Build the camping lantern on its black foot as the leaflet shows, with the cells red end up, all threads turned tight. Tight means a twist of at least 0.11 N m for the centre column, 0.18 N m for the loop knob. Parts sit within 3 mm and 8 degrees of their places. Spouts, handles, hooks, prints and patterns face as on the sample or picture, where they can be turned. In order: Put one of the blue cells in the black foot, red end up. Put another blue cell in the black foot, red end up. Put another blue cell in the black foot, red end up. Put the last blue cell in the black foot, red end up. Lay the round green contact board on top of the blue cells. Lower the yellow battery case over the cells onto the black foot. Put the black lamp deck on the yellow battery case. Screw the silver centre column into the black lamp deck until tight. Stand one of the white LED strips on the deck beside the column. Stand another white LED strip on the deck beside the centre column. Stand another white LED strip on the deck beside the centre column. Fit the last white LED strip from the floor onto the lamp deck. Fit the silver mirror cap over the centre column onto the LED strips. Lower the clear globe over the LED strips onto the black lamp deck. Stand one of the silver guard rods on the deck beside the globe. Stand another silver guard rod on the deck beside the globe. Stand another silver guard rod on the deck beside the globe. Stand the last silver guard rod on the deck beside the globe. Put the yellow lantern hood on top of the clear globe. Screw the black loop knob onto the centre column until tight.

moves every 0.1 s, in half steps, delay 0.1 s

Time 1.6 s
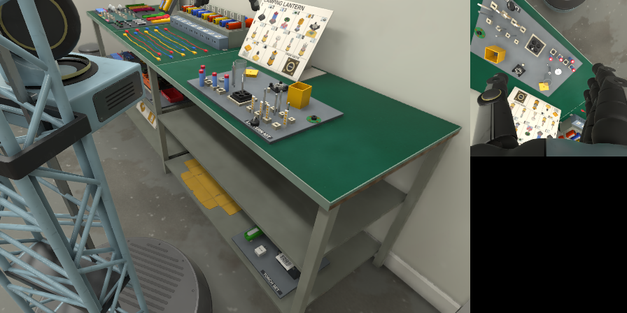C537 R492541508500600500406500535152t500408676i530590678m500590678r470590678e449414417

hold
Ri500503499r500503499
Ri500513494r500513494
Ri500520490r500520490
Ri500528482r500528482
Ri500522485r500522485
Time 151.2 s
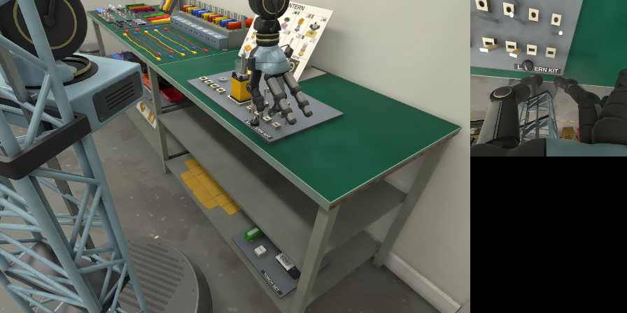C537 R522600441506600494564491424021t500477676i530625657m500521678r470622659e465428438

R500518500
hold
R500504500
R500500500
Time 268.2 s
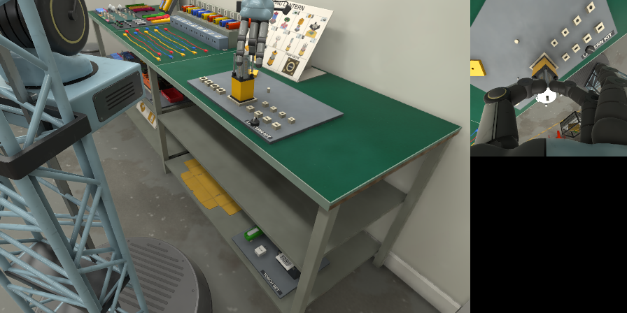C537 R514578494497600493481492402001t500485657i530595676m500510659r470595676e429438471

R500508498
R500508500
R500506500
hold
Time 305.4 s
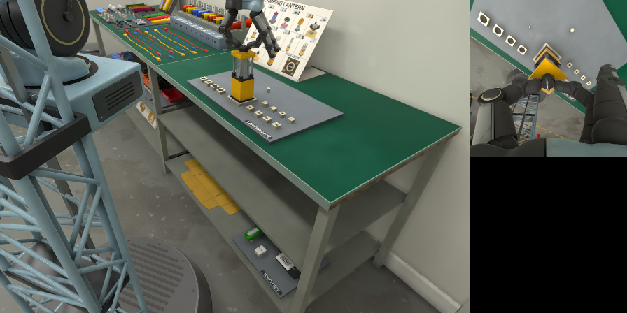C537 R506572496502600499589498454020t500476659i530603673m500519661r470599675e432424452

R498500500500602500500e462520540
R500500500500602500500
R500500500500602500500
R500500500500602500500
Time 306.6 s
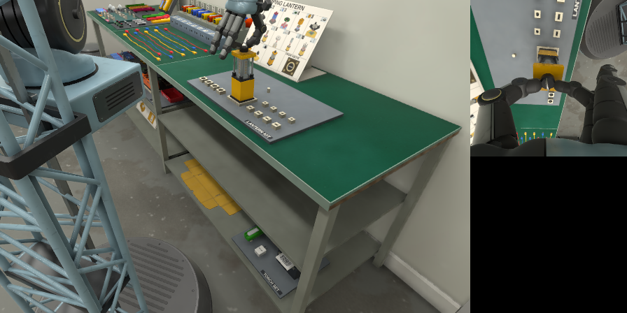C537 R506573496498600499411498455020t500476659i530603673m500519661r470599675e412440476

R500500498500534500500
R500500500500512500500
hold
hold
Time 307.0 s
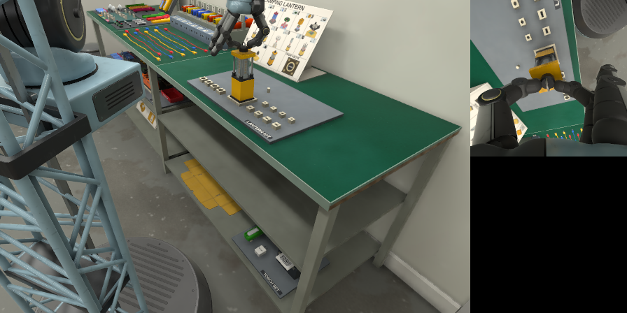C537 R505573496498600500403498476020t500476659i530603673m500519661r470599675e409444479

hold
R500500500
Rt500513493i500504498m500478488
Rt500505498i500501499m500492497e493510509
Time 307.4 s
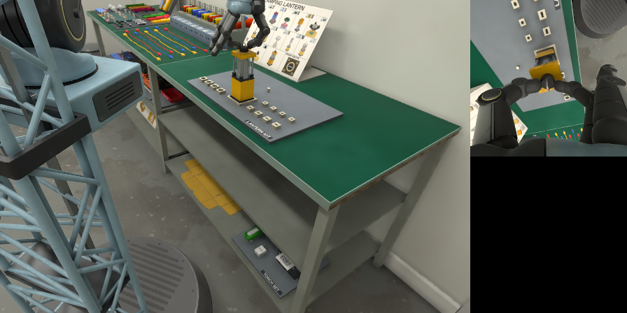C537 R506573496498600500403498476020t500476659i530603673m500519661r470599675e409443479

Rt500499500i500501500m500500501
Ri500499501m500501500e493512511
R500500500t500499500i500496503
Rt500498500m500502500
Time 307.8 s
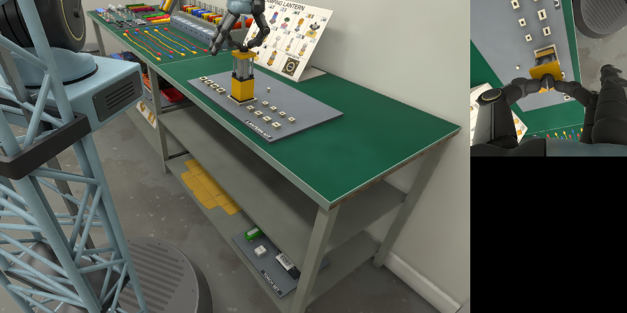C537 R506573496498600500403498476021t500475659i530604673m500520661r470599675e408446481

Rt500496500i500502499m500505500r500503498
Rt500494500i500510494m500508500r500511494
Ri500512492m500507499r500515491
Rt500497499i500516489r500514491
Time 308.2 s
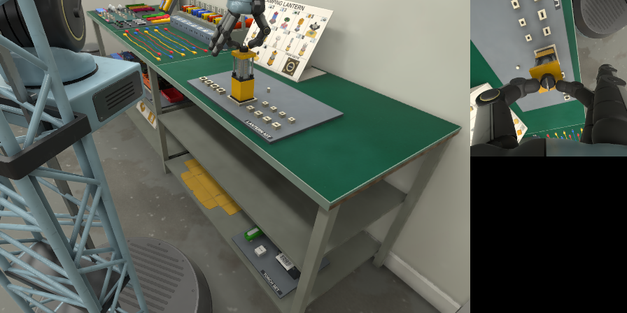C537 R506573496498600500403498475031t500471659i530606672m500525661r470606671e408446481

Ri500510493r500508494
Ri500511492r500506495
Ri500508493r500505496
Rr500506495e495508506
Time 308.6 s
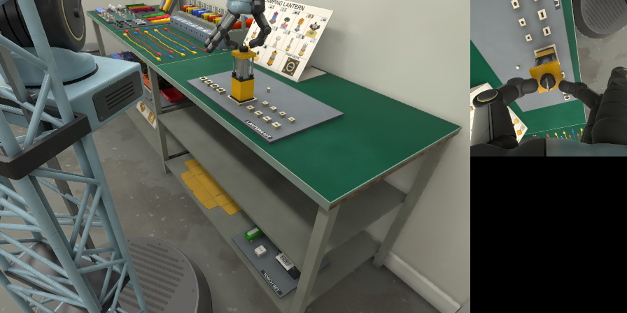C537 R505573496498600500403498475035t500469657i530619662m500528660r470615665e408445481

Ri500504496e491514511
Ri500502498r500505496
R500498500500496500500t500501500r500505496
R500498498500476500500r500505496
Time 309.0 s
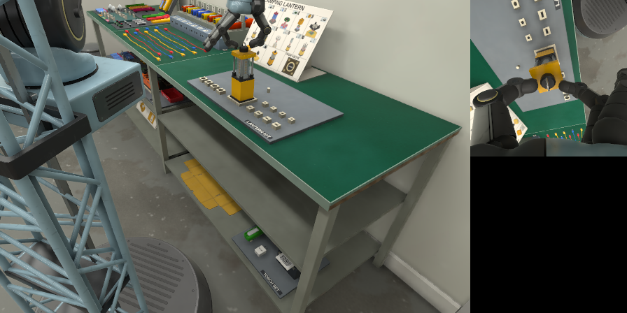C537 R505573496498600500403498475036t500469657i530624657m500528660r470620661e407447482

R500500498500452500500r500504496e521474476
R500502500498426500500
R502500500498408500500r500502498
R502498500500400500500
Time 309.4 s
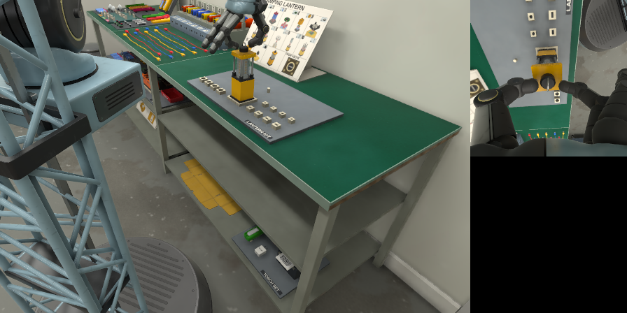C537 R506573495499600498420498440035t500470657i530624657m500528660r470624657e411441477

R500498498500398500500
R500498498500398500500
R500498500500398500500
R502498500500398500500
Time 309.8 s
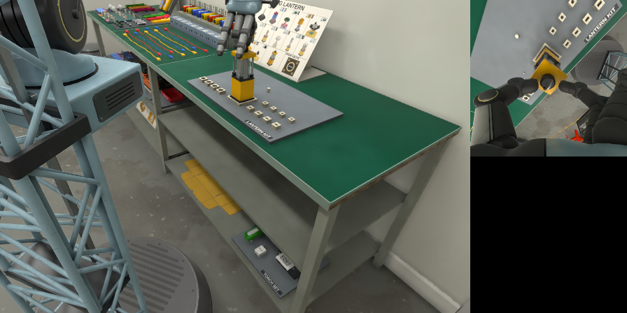C537 R506572495500600498482498402035t500470657i530624657m500528660r470625657e418433468

R502498498500398500500
R500500500500398500500
R500500500500398500500
R500500500500398500500
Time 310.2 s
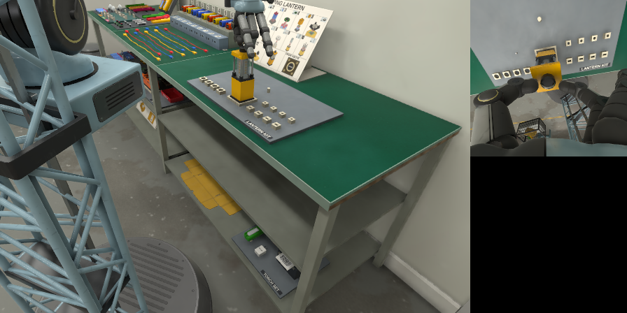C537 R506572496502600498553497415035t500470657i530624657m500528660r470625657e425428459

R500500500500398500500
R500500500500400500500
R500498500500402500500
R500498500500402500500
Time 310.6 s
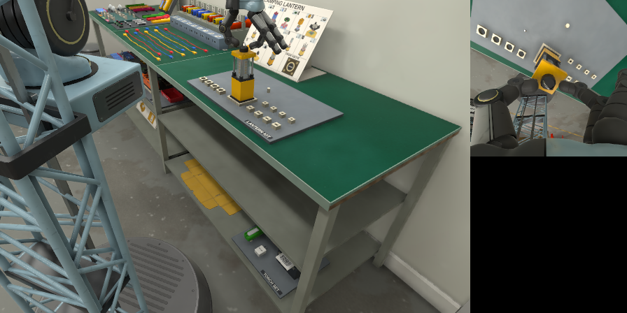C537 R506572496503600499596497472035t500470657i530624657m500528660r470625657e432424452

R502500502500402500500
R500500502500402500500
R500500502500404502500
R500498500500404502500
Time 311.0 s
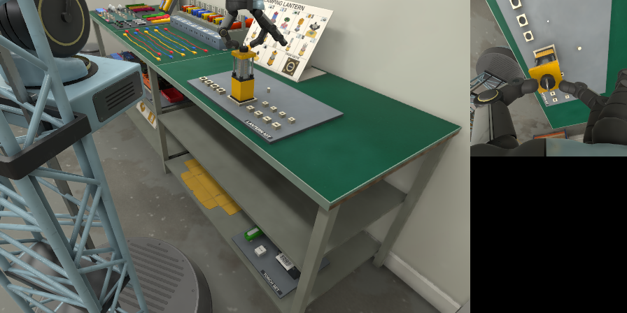C537 R506572496503600501591497541035t500470657i530624657m500528660r470625657e439421445

R500500500500402500500
R500500500500402500500
R498500500500402500500
R500500500500402502500
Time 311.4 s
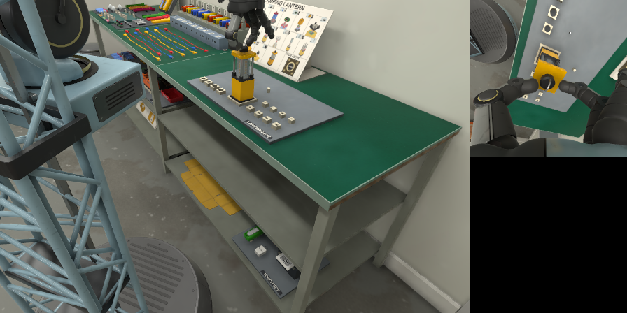C537 R506572496502600502543497590035t500470657i530624657m500528660r470625657e445420439

R500500500500402502500
R500498500500402500500
R498498500502402500500
R498500498500402500500e524500480
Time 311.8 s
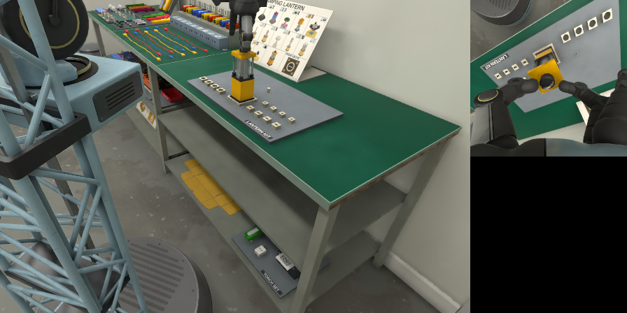C537 R506572496500600503473497596035t500470657i530624657m500528660r470625657e452420434

R500500498500402500500
R500500500500402500500
R500500500500404500500
R500500498500402500500
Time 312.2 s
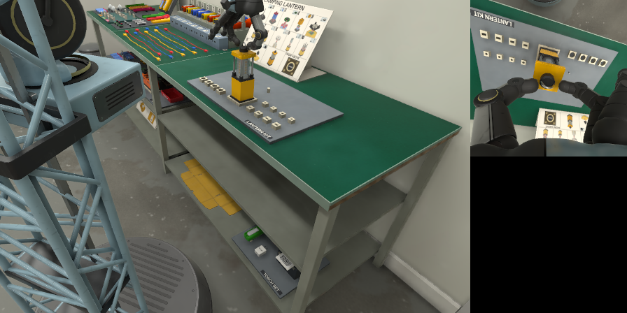C537 R506572496499600502417498556035t500470657i530624657m500528660r470625657e457421430

R498500500500400502500
R500500498500398502500
R500502498500398500500
R500500500500400500500
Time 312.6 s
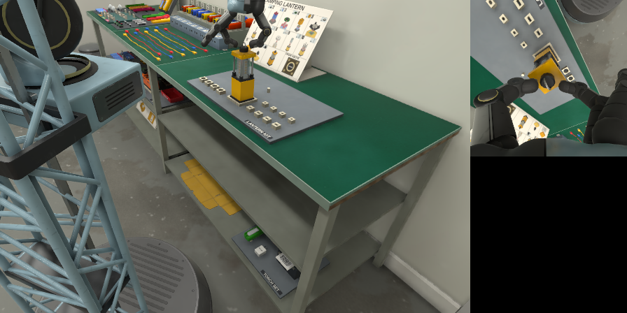C537 R506572496497600500401498487035t500470657i530624657m500528660r470625657e464422425

R500498500500412500500
R502500500500428500500
R500502500500454500500
hold
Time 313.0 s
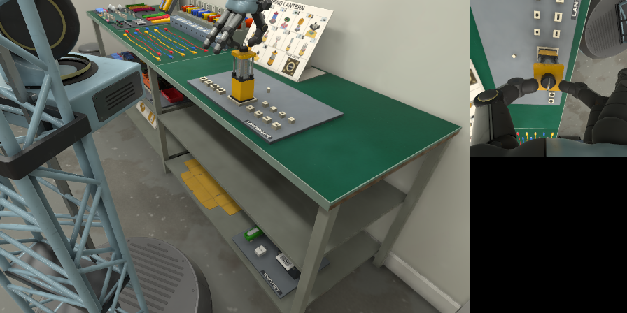C537 R506572496498600499427498432035t500470657i530624657m500528660r470625657e468423422

hold
hold
R500500498500500500500m500499500
R500502498500498500500t500504500m500496500
Rt500505500m500495500
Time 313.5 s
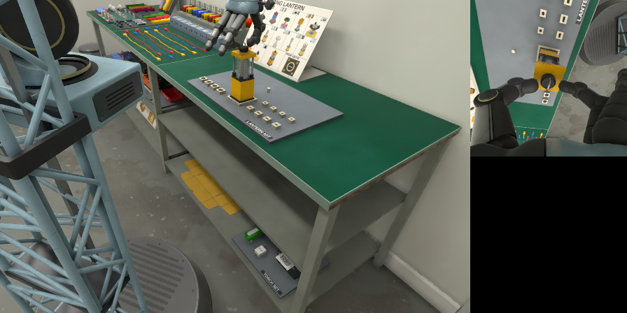C537 R506572496498600499428498431035t500470657i530624657m500528660r470625657e468423422

Rm500495500
Rt500503500m500495500
Rt500502500m500495500
Rt500503500m500495500
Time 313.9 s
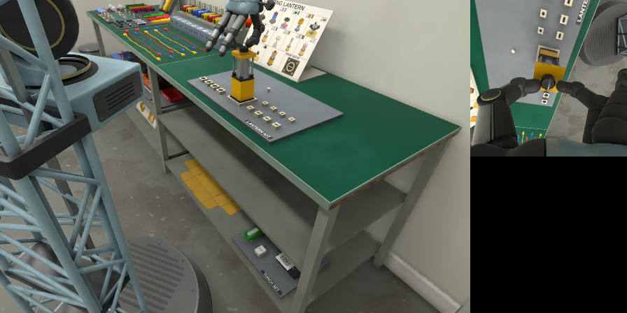C537 R506572495498600499428498430024t500474658i530624657m500522660r470625657e468423422

Rt500503500m500495500
Rt500501500m500499500
R500500500500504500500t500505497i500497502m500490495r500497503
R500500500500522500500t500511494i500493506m500481489r500493506
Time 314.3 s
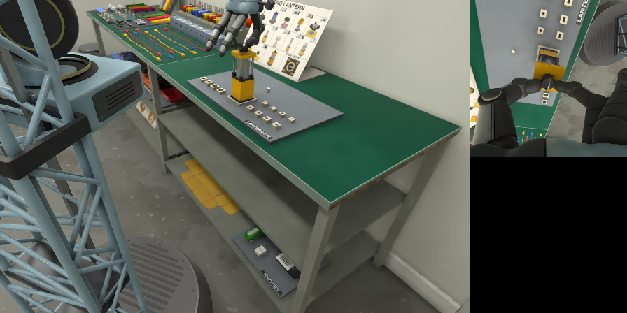C537 R506572496498600499428498431021t500476658i530624658m500520661r470625657e468423422

R500500502500548500500t500515491i500492506m500474483r500493506e480496516
R500500502500574500500i500492506r500492506
R500500502500594500500t500517491i500492506m500472483r500492506
R500500500500602500500i500492505r500492506
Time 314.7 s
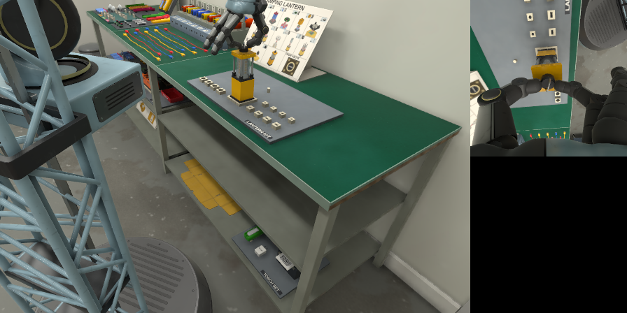C537 R506572496498600500404498472020t500476658i530614665m500520661r470616664e464422425

R500500500500602500500i500492505r500492505
R500500500500602500500i500492505r500492505
R500500500500602500500i500492504r500492505
R500500500500600500500i500493504r500492505
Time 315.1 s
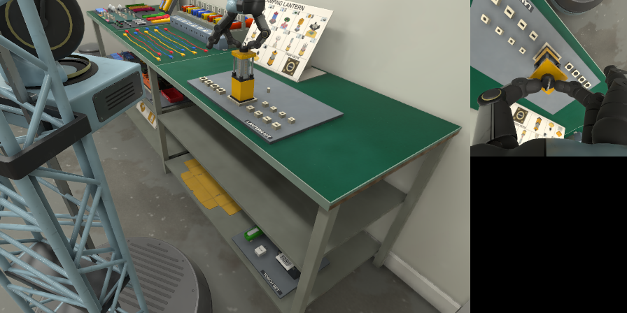C537 R506572496498600502410497544020t500476658i530605671m500519661r470606671e458421429

R500502502500598500500i500493504r500492504
R502500500500598500500
R502500500500598500500i500495503r500496502
R500500500500598500500i500495502r500496502
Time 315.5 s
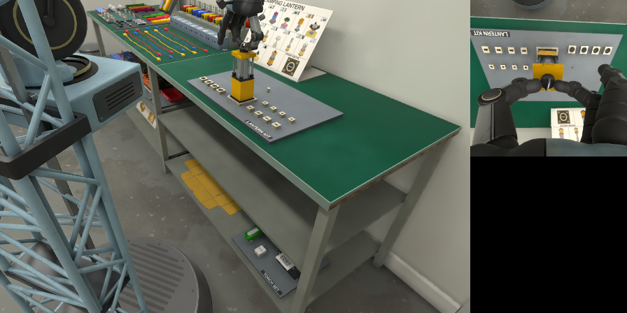C537 R506572496500600503460497592020t500476658i530598674m500519661r470598675e452420434

R500502500500598500500
R502500500500600500500
R500500500500600500500
R500500500500598500500
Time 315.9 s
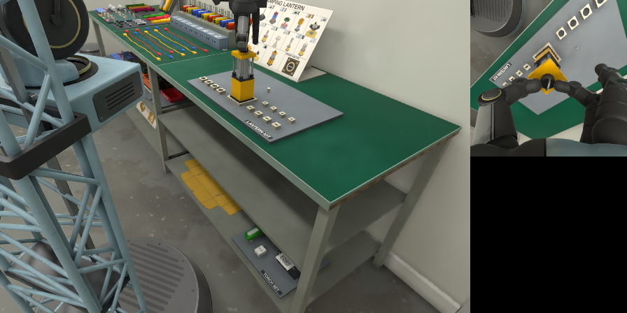C537 R506572496501600503530497595020t500476658i530594676m500519661r470595676e446421439

R500500500500598500500e467504531
R500500500500598500500
R500500500500598498500
R500500498500598498500
